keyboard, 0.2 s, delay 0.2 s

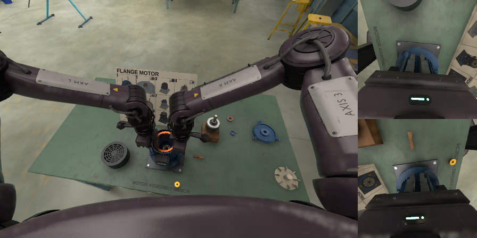R 11 593 249, 1 100 -1, -19 -1 -98, 12. L -131 591 274, -1 100 0, 14 0 99, 12. Base. Camera 1479, 0 82 57, 100 0 0

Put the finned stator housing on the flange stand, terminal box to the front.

R> a1 r1 x1 L> x1
